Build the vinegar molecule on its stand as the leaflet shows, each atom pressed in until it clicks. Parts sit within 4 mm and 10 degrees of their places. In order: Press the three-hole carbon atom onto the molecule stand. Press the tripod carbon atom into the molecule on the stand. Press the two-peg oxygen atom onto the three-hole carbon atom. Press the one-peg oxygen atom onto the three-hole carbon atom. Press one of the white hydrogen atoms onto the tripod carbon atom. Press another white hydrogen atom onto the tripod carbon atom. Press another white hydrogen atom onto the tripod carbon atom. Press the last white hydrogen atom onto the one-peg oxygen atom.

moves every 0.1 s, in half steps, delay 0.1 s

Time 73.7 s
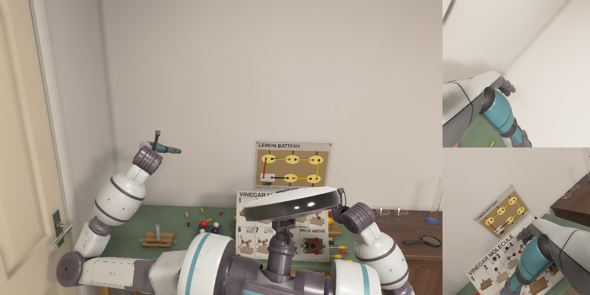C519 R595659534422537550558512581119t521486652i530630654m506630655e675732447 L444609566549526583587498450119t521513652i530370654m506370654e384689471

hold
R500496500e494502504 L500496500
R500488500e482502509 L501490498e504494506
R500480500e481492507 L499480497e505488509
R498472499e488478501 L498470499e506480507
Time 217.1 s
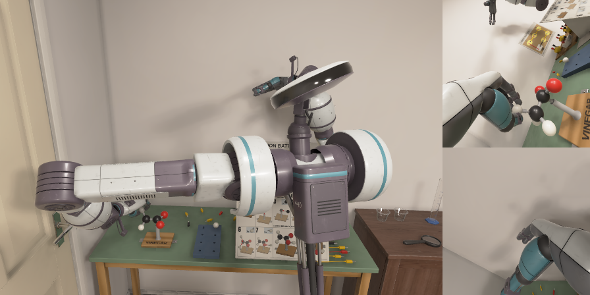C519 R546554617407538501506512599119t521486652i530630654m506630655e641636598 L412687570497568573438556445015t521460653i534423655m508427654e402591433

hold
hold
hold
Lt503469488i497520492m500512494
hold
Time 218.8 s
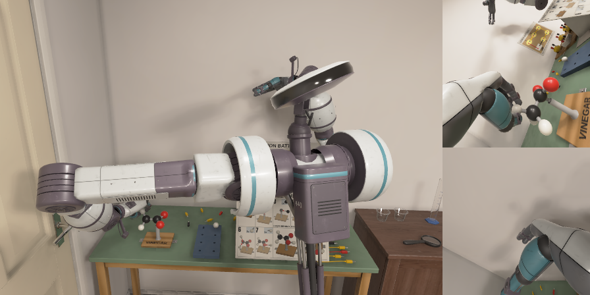C519 R546554617407538501506512599119t521486652i530630654m506630655e641636598 L412689570497568573438556445015t520460652i534423654m508426653e402592433

L497492499
L497492499
hold
L498492501502500499500
hold
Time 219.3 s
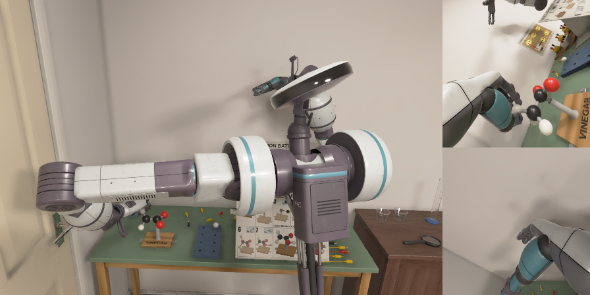C519 R546554617407538501506512599119t521486652i530630654m506630655e641635599 L412688570497569573438556445015t521460652i534423655m508426653e402592433

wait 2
L499494498t503476492i498513496m500510496
L499496498t501492498i499505499m500504499
Lt500501500i500499500m500499500
L500498500
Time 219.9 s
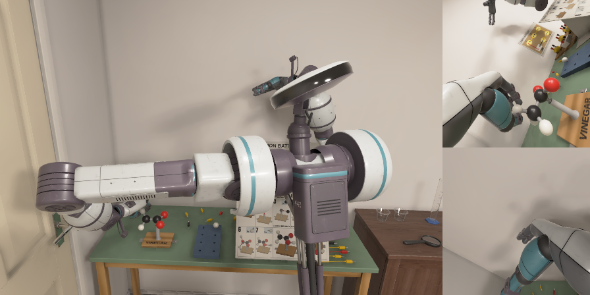C519 R546554617407538501506512599119t521486652i530630654m506630655e641635599 L412688570497568573438556445017t521461653i535422655m508425654e402592433

Li499499500
Lt500500499m500499500
Lt500502500i500497500m500497500
Lt500505500i500494499m500492500
Lt500506500i499494499
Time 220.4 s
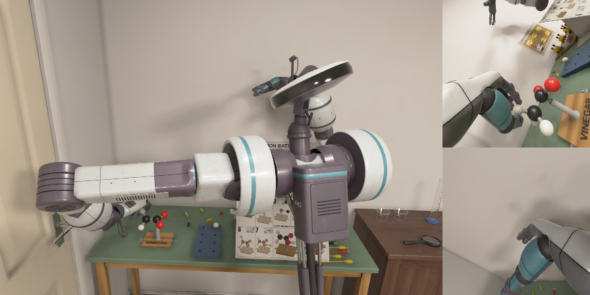C519 R546554617407538501506512599119t521486652i530630654m506630655e641635598 L412688570497568573438556445023t521464653i534419655m508423653e402592433

Lt500504500i499498500m501495501
Li499500500
L500496496t501503500i500498500m500496501
L499492491
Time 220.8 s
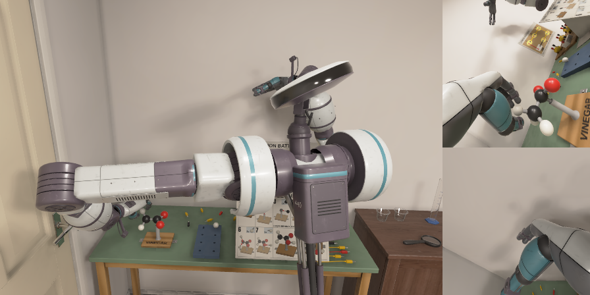C519 R546554617407538501506512599119t521486652i530630654m506630655e641636598 L412688570497568573438556445032t521469653i533416655m509416654e402592433

L499484487m500497500
L499476484
L504468481501502502500
L516466480500506504500
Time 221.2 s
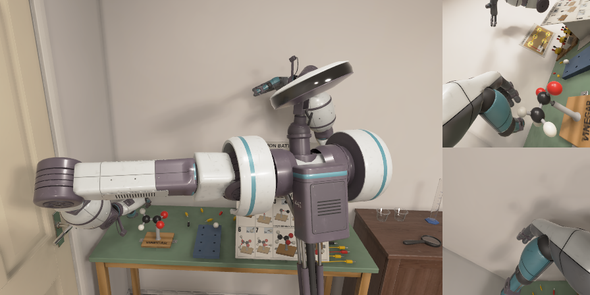C519 R546554617407538501506512599119t521486652i530630654m506630655e641636598 L412684567497568573438556445038t521471653i534413654m509413654e402588431

L538470490503510508500
L558476498505514511500
L580490510507520515500
L595502518508524516500
